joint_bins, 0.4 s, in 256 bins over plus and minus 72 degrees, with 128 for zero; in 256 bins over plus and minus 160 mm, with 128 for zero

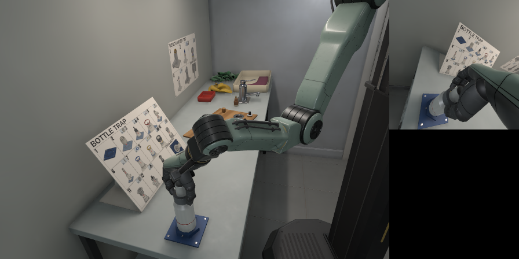R joints -40 28 85 -38 -105 73, 606 282 148, 1 1 -100, 70 -72 0, 45, tips 20 23 149, 31 87 150, 8 88 149, -14 52 68. Torso joints 735. Base. Camera 487 779 617, 11 -88 -47, -99 -7 -10

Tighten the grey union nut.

127 133 120 126 121 141 65 129 133 128 128 126 128 127 126 129 128 128 128 128 128 128 128
